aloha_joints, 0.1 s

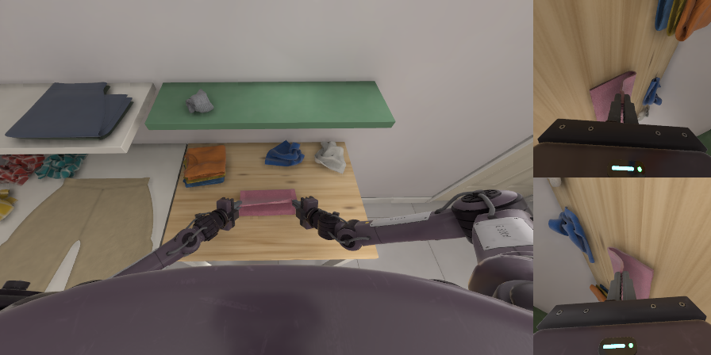R joints 52 43 -124 91 30 -25 3, 460 -120 54, 68 38 -63, -68 -1 -73, 2. L joints -4 38 -46 94 3 -18 -39, 454 114 56, 67 -37 -64, 69 1 72, 4. Torso joints 905. Base. Head 0 58. Camera 123 0 801, 53 0 -85, 0 -100 0
[-0.068, 0.657, -0.797, 1.645, 0.056, -0.319, -0.678, 0.04, 0.908, 0.752, -2.168, 1.593, 0.515, -0.443, 0.051, 0.02, 0.905, 0.000, 0.000, 0.000, -0.001, 1.013]

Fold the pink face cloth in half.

[-0.080, 0.644, -0.813, 1.606, 0.098, -0.277, -0.710, 0.06, 0.867, 0.727, -2.175, 1.546, 0.568, -0.444, 0.032, 0.01, 0.905, 0.000, 0.000, 0.000, -0.002, 1.013]
